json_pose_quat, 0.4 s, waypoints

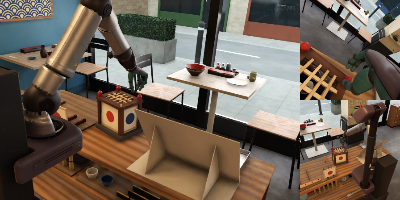R 615 31 1074, 0 0 -100, 100 -7 0, 29, tips 15 25 124, 24 69 125, 6 69 125, -10 40 66, -22 39 59. Base. Camera -459 -744 1580, 77 50 -39, 56 -83 5
{"arm": {"position": [0.615, 0.031, 1.074], "rotation": [0.001, 0.731, 0.682, 0.001], "gripper": 0.029, "thumb": [0.015, 0.025, 0.124], "index": [0.024, 0.069, 0.125], "middle": [0.006, 0.069, 0.125], "ring": [-0.010, 0.040, 0.066], "little": [-0.022, 0.039, 0.059]}, "base": [0.000, 0.000, 0.000]}

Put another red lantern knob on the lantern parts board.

{"arm": {"position": [0.615, 0.009, 1.075], "rotation": [0.000, 0.731, 0.682, 0.000], "ring": [-0.010, 0.040, 0.065], "little": [-0.021, 0.039, 0.059]}}
